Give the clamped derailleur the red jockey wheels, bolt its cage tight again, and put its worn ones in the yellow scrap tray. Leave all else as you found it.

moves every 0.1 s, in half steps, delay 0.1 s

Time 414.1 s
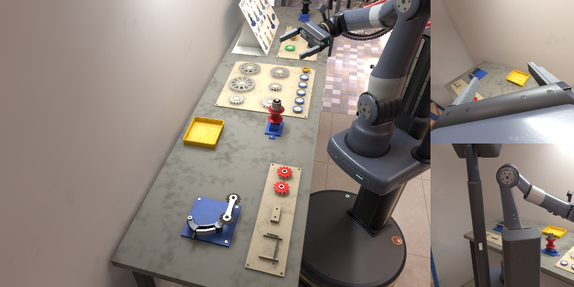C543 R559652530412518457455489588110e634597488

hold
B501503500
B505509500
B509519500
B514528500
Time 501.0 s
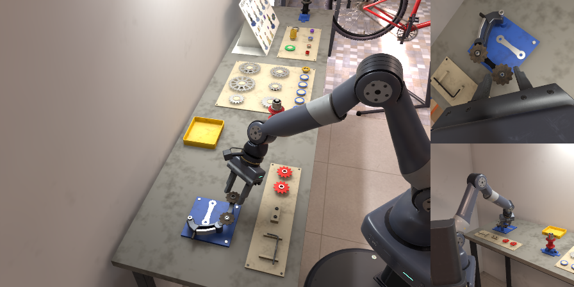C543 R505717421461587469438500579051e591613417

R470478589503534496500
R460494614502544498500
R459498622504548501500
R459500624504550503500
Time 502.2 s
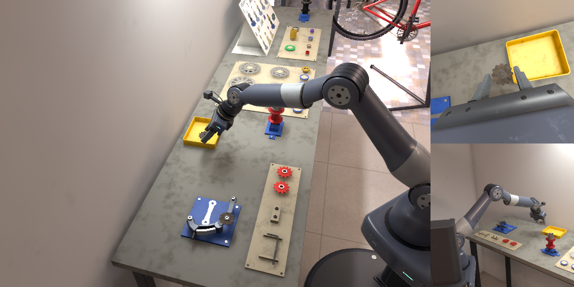C543 R479715497445582514525500597051e577639443

R473530579
R480524560
R486518543
R493508521
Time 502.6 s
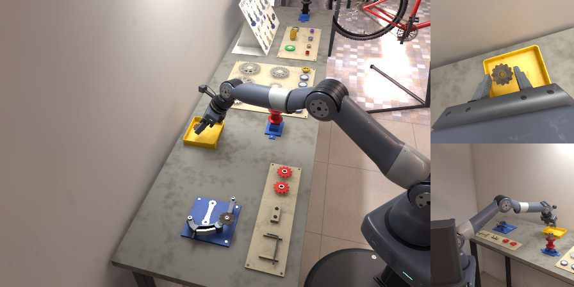C543 R475721510444581515526500597051e572655451

R499500506
hold
R502498498
hold
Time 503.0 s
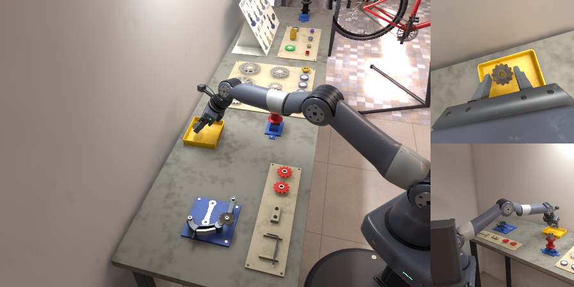C543 R474722512444581515526500597051e572657452

hold
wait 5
R495510507500502500500
R490526515500504500500
R492538515500504498500
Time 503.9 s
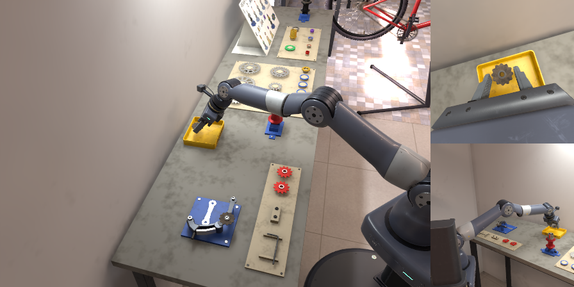C543 R473725514444581515527500596051e571662453

R497536510
R500532502
R500522500
R500510498
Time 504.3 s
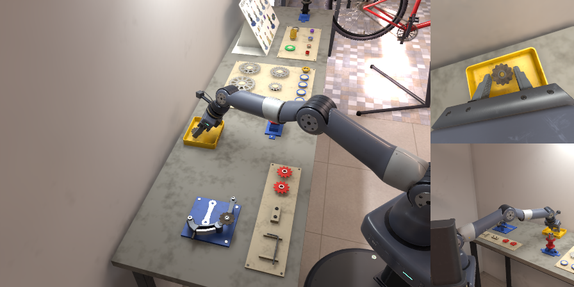C543 R472732515445582516528500596051e569667454

R502502498500500502511
hold
hold
hold
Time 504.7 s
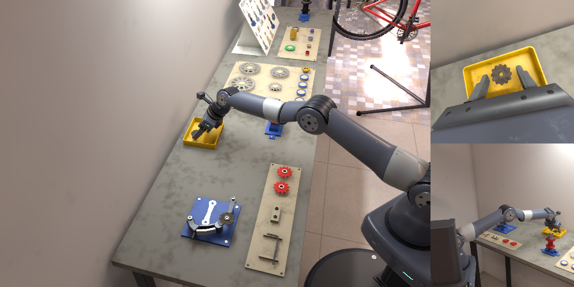C543 R472732515444581516528500596062e570667454

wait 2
R505476497
R509450493500500498506
R526430483502496498500
R547430468501488496500
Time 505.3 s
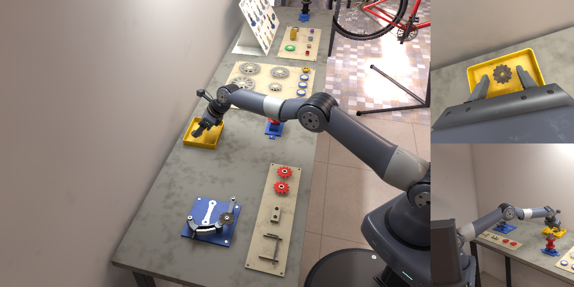C543 R473725514445582516528500596068e572658453

R572452447501480494500
R590480430499472492500
R600496421499468492500
R602498421499468492500
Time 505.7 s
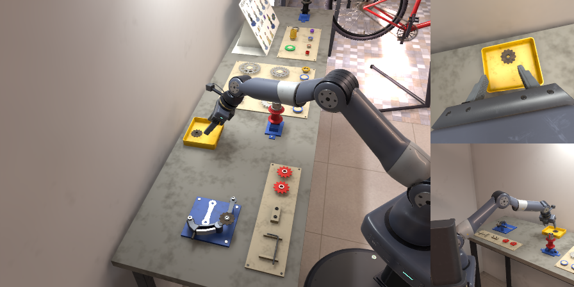C543 R492717500446584506509498600068e583635447

R600498421499468492500
R598498421499466494500
R600498421497466495500
R599498423497468495500
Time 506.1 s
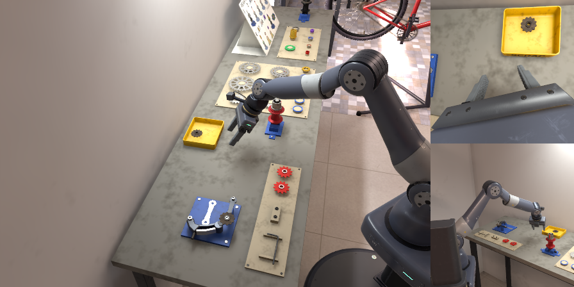C543 R510717485449586495488498599068e594620440

R599500423499470496500
R597504424498476498500
R597512426498486500500
R590518432
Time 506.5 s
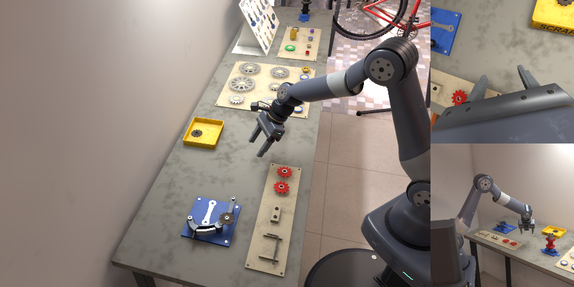C543 R534718467452587485469499595068e606610432

R579518442
R565514450
R552512461
R536508471
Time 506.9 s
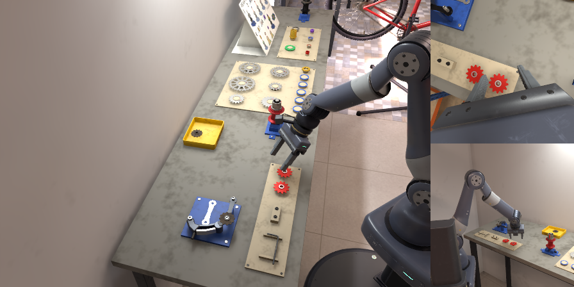C543 R548721457452587485469499595068e613606427

R520504485
R507500495
hold
R500500500
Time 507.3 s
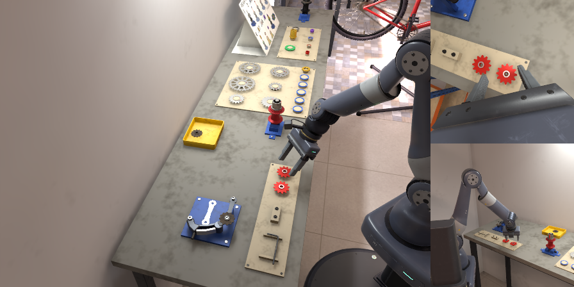C543 R551722455453587485469500595068e614605426

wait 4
R498500500
hold
R500500500
hold
hold
R499520504
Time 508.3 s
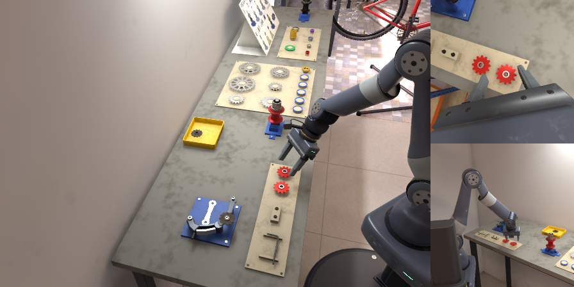C543 R551722455453587485469500595068e614605426

R497538510
R497540508
R498530502500500500480
R500518498
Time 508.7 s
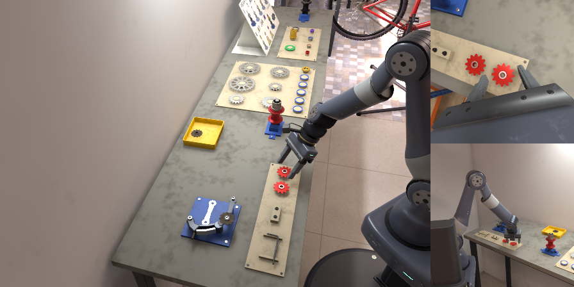C543 R551729456453587485469500595067e609609432

R500506498500498500500
hold
hold
R500496500
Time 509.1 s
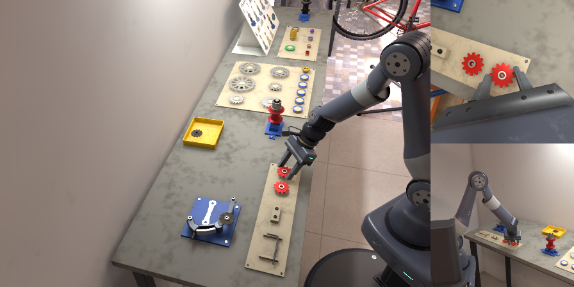C543 R550731456453587484468500595051e609609432

R500488500
R500468498
R493450493
R465448473
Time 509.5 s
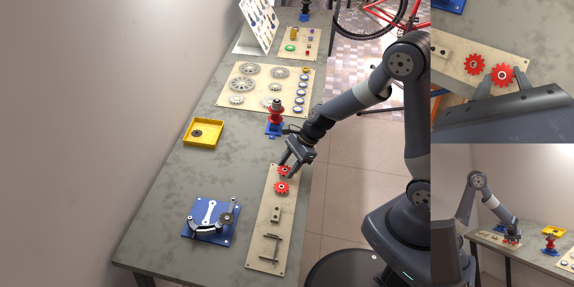C543 R550726456453587484468500595051e612606428

R434454453
R416462438
R409466431500498500500
R409478429500486500500
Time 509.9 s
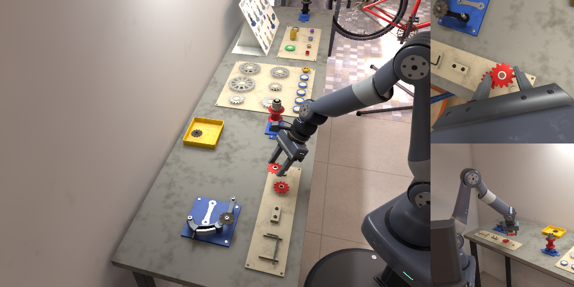C543 R536717445453587484468500595051e609605420

R407488427500476500500
R409496427500470500500
R415500430498466500500
R426500439498468502500
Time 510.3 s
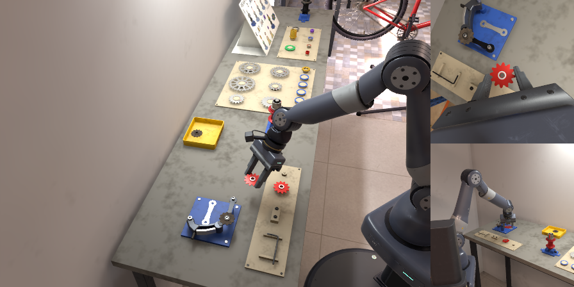C543 R516714429458588476451500587051e597609417

R442504452498476502500
R466514471500486502500
R486524488500494502500
R496518497
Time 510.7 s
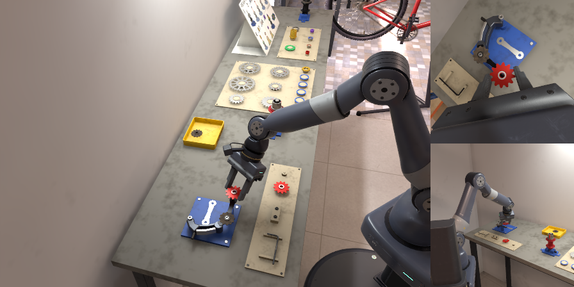C543 R505717420462587469438500578051e590614417

hold
R502500500
hold
hold
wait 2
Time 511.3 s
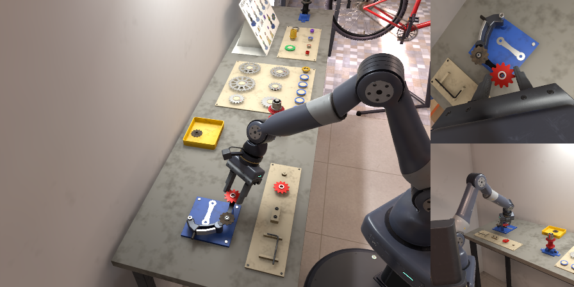C543 R505718420461587469438500578051e589614417

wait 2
R502500500500498500500
R502502500
R502506500
R502508500
R502508500
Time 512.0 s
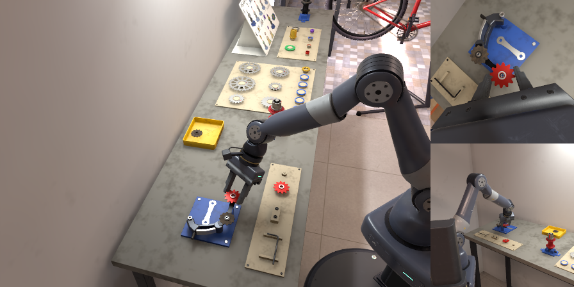C543 R505719420462587469437500578051e588615417

R502508500
R502508500
R500510500
R500508500
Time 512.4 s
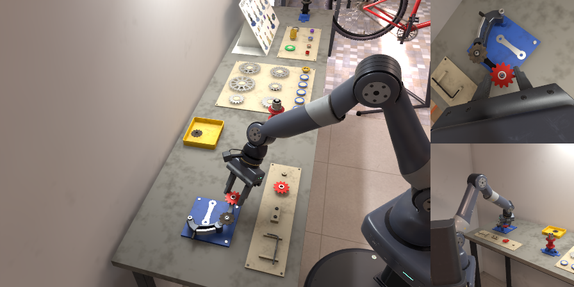C543 R505722421462587469437500578051e587616418

R500508500
hold
hold
R500500500
hold
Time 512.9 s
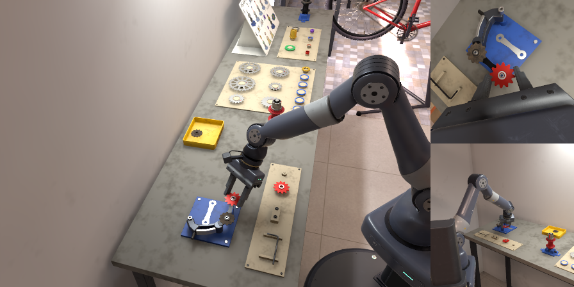C543 R505722421462587469437500578051e587616418

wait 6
R500500500500500500513
hold
hold
hold
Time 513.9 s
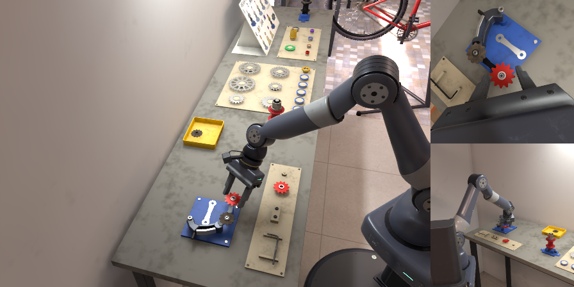C543 R505722421462587469437500578064e587616418

R502494500
R502478498
R499462492500500500504
R492460469
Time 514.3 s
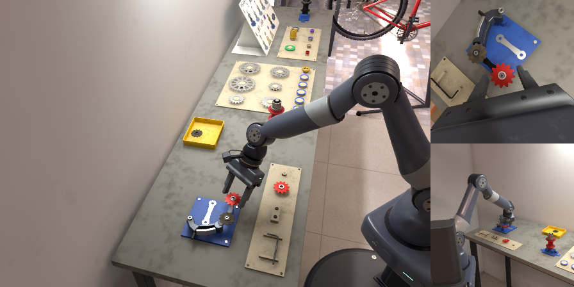C543 R505719420462587469437500578064e589614417

R487470446
R485482433
R485494435
R487500448
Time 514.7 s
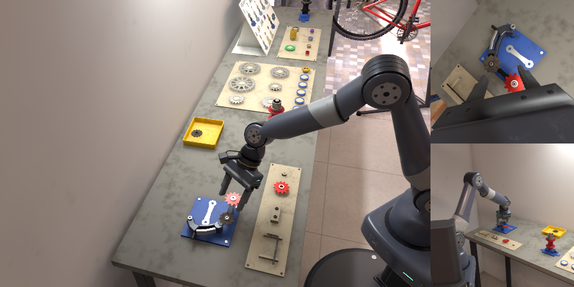C543 R502714407462587469437500578068e590613411

R491500462
R496498481
hold
hold
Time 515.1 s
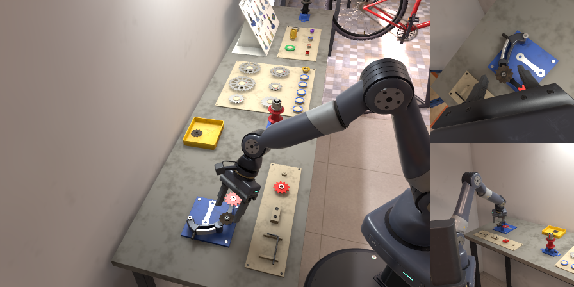C543 R500714402462587469437500578068e589613408

R502500500
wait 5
R502498500
R504498501
hold
hold
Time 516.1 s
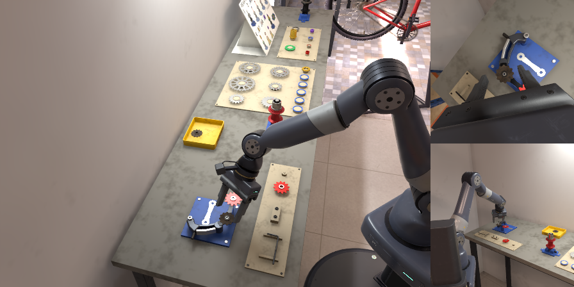C543 R501714402462587469437500578068e589613408

R500502500
R500518502
R502532502
R502534502
R500526500500500502480
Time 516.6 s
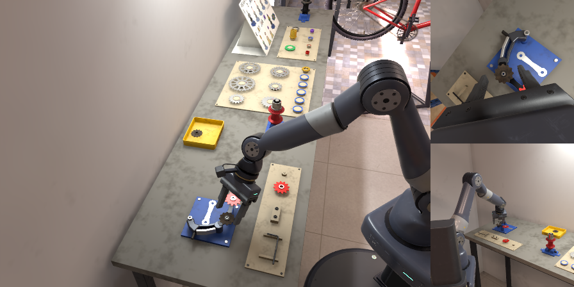C543 R501720403462587469437500578068e586615409

R502516500
hold
hold
hold
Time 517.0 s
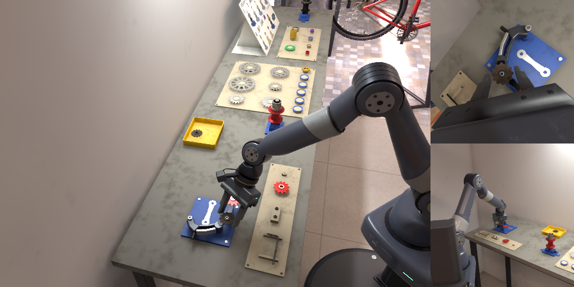C543 R501722403461587469437500578051e585616409

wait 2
R502494500
R502486500500502500500
R502466502
R498452512500504500500
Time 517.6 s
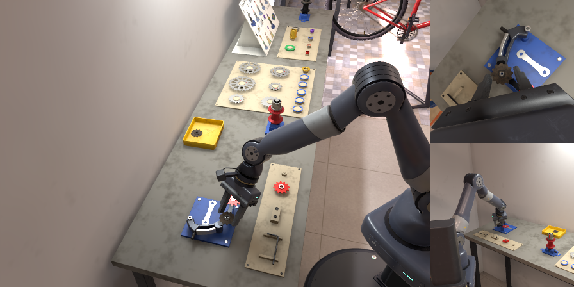C543 R501720403461587469438500578051e587614409

R493460552502516498500
R487478593504532499500
R484494619502540498500
R482498629502544498500
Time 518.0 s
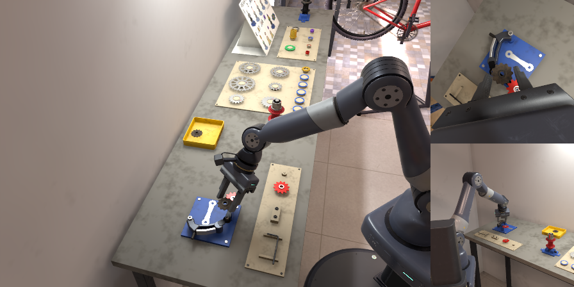C543 R498713420457588478454500589051e589613413

R482500631504544501500
R482498631504544503500
R482500629503544506500
R482498629503544508500
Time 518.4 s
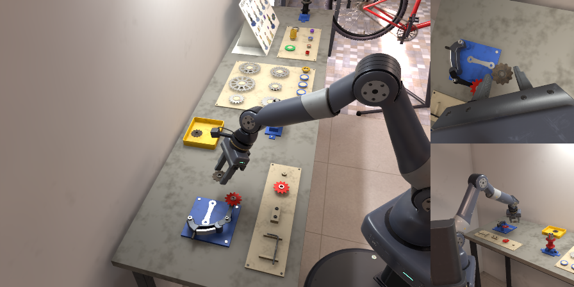C543 R494713445452588492481499598051e587617422

R482498629501544508500
R482498629501544510500
R483500627500540512500
R485504627500534512500
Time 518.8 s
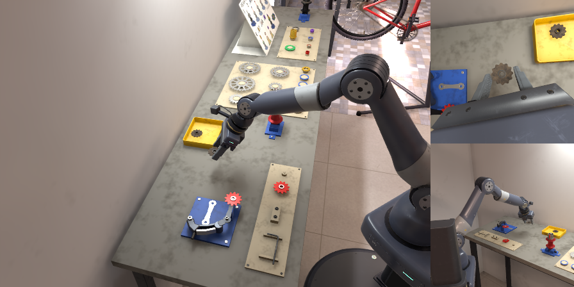C543 R490713473447584509514499599051e585623432

R485516621499522508500
R487528613499512504500
R489532597
R491526580
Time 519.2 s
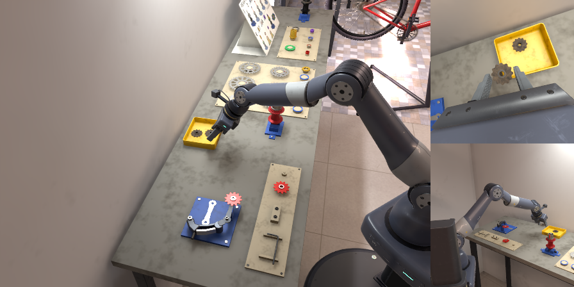C543 R487717498445582516528501596051e580636444

R492520561
R494514546
R499506524
R501500506
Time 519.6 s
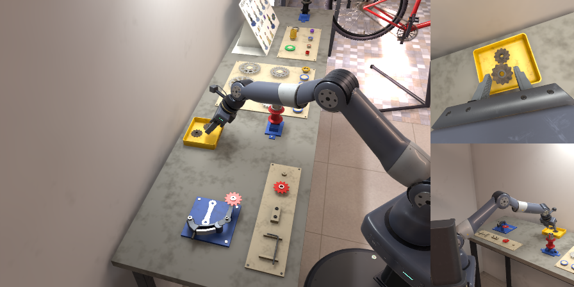C543 R485722511445582516528500596051e578645451

hold
hold
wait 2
R501498496
hold
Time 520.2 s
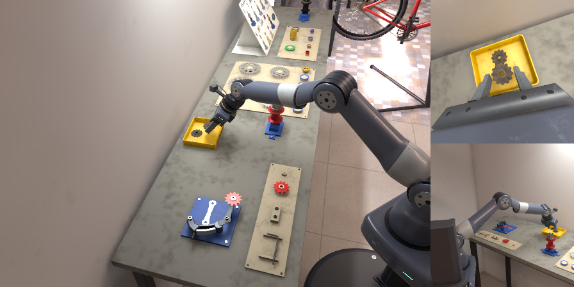C543 R485722511444582516528500596051e578645451

hold
hold
R501522496
R501546496500498500500
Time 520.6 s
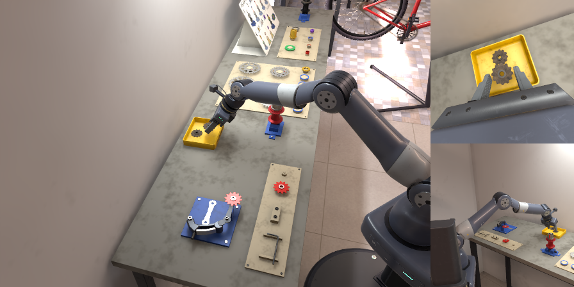C543 R485723511444582516528500596051e578645451

R501550496
R500536498
R500518498
R502504498502500502511
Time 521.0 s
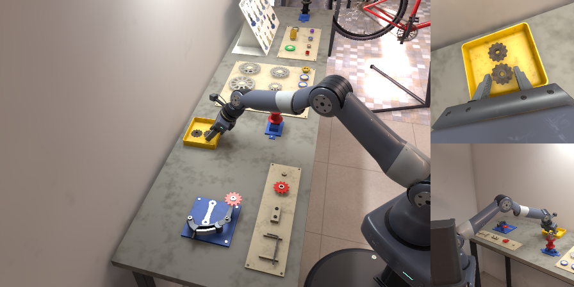C543 R485732511444581516527500596052e576649452

hold
R502500498500500500500
hold
hold
hold
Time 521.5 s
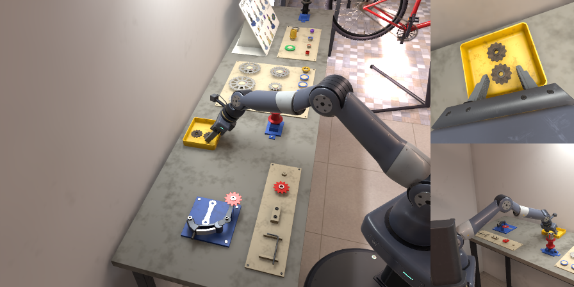C543 R485732511444581516527500596062e576649452

R504474499
R511446493500498498506
R528428474500492498500
R549434448501484496500
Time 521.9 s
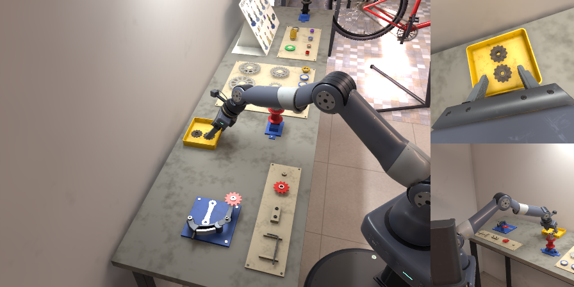C543 R489721507444582514523500597068e579642450

R567456422501476492500
R580482402499468490500
R583496394499464492500
R585496393499464492500
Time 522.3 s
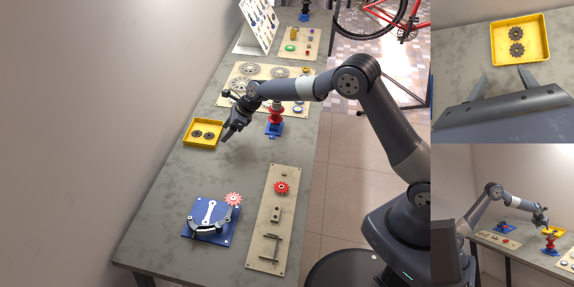C543 R503717490447585503504498600068e590624441

R586498391499464494500
R586498391499464496500
R588500391499464496500
R585502395497468495500
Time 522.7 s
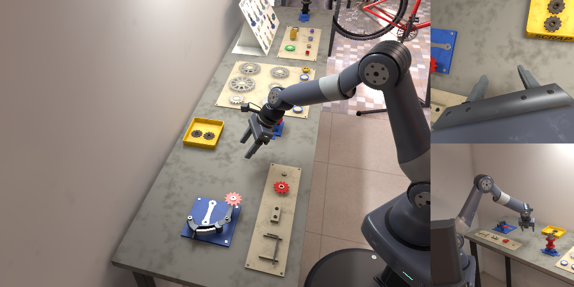C543 R522717467451586490478498598068e600613431

R583508396496478497500
R580516404498488500500
R572518413
R560516428
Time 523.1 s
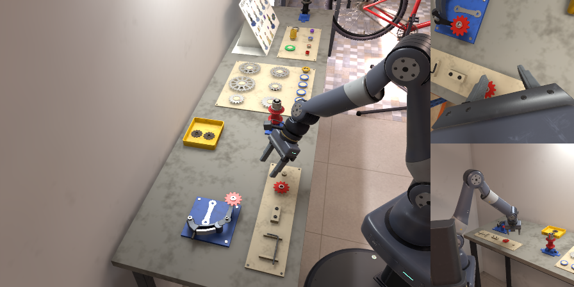C543 R538720446452586484468499595068e609605422

R548514446
R535512462
R519506478
hold
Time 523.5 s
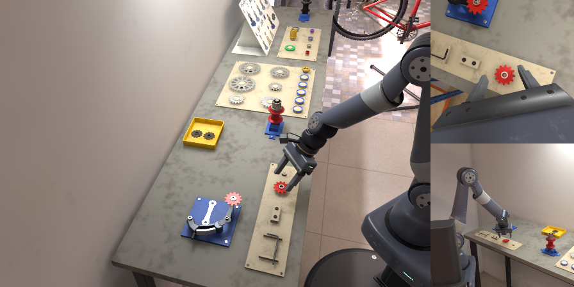C543 R546722437452587484468500595068e613603418

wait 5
R500500500
hold
hold
R497520506
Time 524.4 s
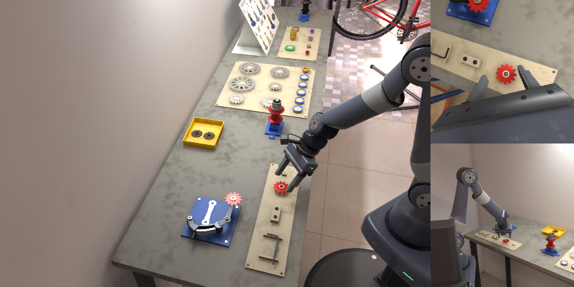C543 R546723438453587484468500595068e613603418

R495538509
R495540505
R500530502500500500480
R502516498
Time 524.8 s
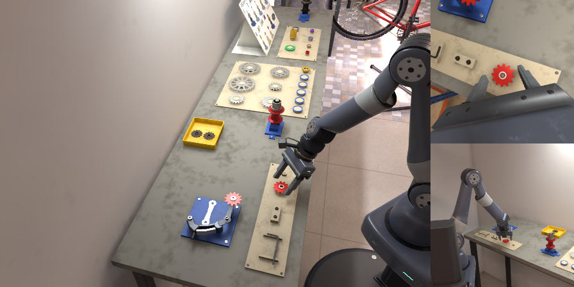C543 R545729439453587484468500595068e607607423

hold
hold
R500500500
hold
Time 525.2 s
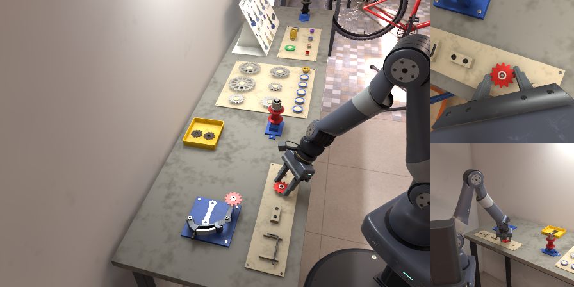C543 R545731439453587484468500595051e606607423

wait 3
R500496500
R500488500
R498468498
R491450493
R466448471
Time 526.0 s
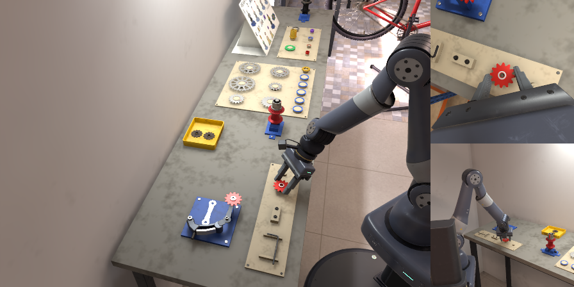C543 R545725438453587484468500595051e611604420

R436454451
R416460436
R409466431500498500500
R407478427500488500500
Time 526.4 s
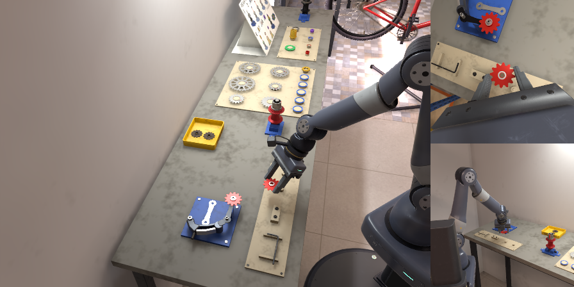C543 R531717428453587484467500595051e608604412

R407488425500476500500
R407494425500468500500
R415500430498466500500
R428502440498470502500
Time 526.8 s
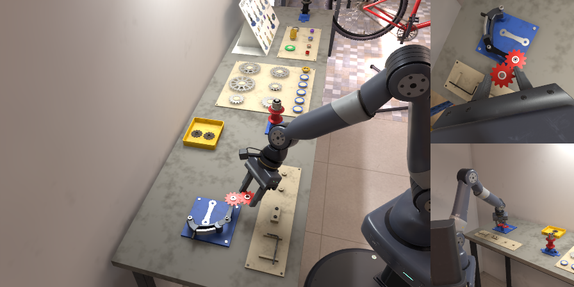C543 R509714410459587475448500585051e596609410

R442504452498474502500
R464514471500484502500
R486524488500494502500
R498518498
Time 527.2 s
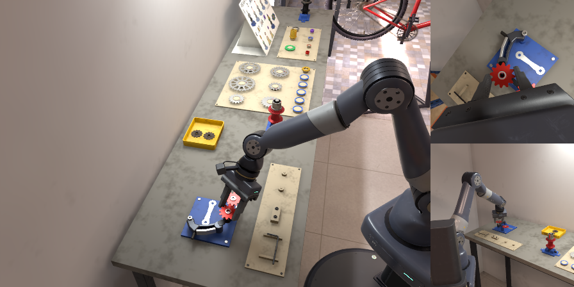C543 R500717402462587470438500578051e587614409

R502506500
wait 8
R502498500
hold
hold
hold
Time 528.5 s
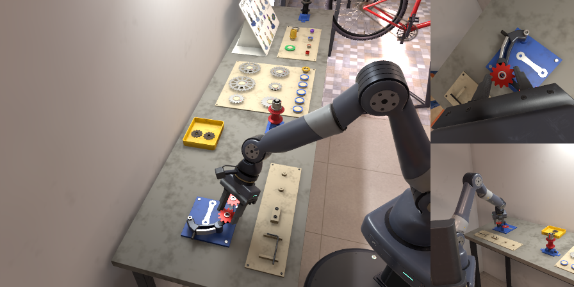C543 R500718402461587469438500578051e587614409

R502500500
R502504500
R502506500
R500508500
R500508500
